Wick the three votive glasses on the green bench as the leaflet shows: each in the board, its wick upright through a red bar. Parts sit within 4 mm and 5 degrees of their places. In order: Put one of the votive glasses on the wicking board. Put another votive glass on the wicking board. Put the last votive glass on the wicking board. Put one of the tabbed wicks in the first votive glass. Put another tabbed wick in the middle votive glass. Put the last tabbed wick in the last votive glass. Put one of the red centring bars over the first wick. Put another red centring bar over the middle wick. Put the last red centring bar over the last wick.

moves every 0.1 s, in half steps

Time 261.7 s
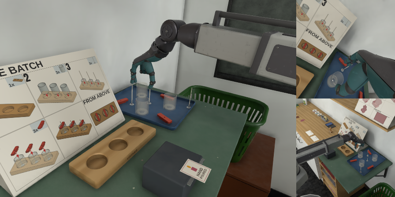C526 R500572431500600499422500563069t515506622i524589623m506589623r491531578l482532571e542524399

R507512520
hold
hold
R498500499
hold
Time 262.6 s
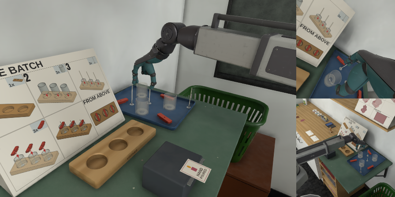C526 R501574433500600500423500564069t515506622i524589623m506589623r491531578l482532571e542525401

hold
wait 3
R497514500t500502500i500498500m500498500
R497530500t500506500i500499500r500500499l501500500
R498550503503498500500t500502500m500499500
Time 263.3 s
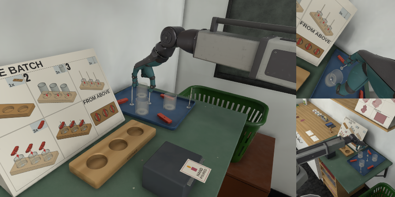C526 R501578434500600500423500564064t515509622i524588623m506588623r491531578l482532570e542527401

R498564503i500499500
R499564502i500499500
R500554500
R500542500
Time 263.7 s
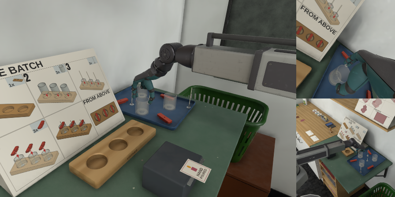C526 R501591434500600501423500563065t515508622i523587623m506588623r491531578l482532570e542538401

R497530500
R498518499
hold
hold
hold
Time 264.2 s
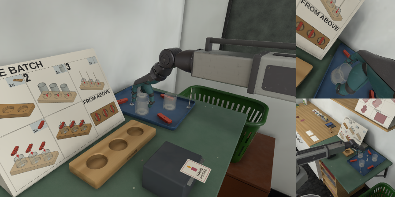C526 R501594434500600501423500564065t515508622i523587623m506588623r491531578l482532570e542542401

R499500502t500503500i500496500m500497500
Rt500505500i500494500m500495500
Ri500494500
Ri500494500m500495500
Ri500494500m500495500
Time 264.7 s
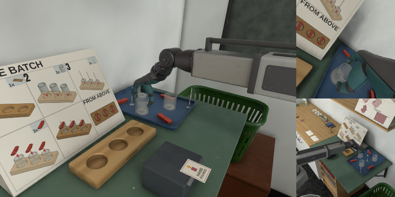C526 R501594434500600501423500564054t515513622i523581623m506583623r491531578l482532570e542542401

Rt500502500i500499500m500495500
Rt500498500i500501500m500495500
Rt500502500i500498500m500499500
Rt500509499i500495500m500496499r500500498l501500499
Rt501516497i499492499m500494498r500499496l501499496
Rt501516497m500493498r500499496l502499496
